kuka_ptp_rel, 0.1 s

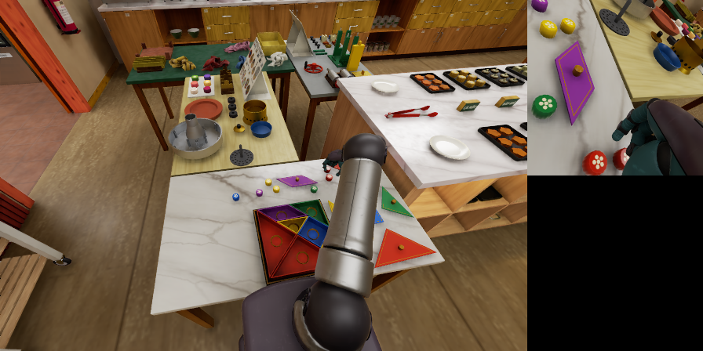R joints 28 74 -19 51 -118 -66 68, 632 -279 63, -1 1 -100, 69 72 0, 29, tips 15 16 124, 15 77 125, 6 43 74, -10 40 65, -22 40 59. Torso joints 723. Base. Camera 20 139 825, 64 -10 -76, -16 -99 0

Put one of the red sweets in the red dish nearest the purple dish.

GRIP(29.3)
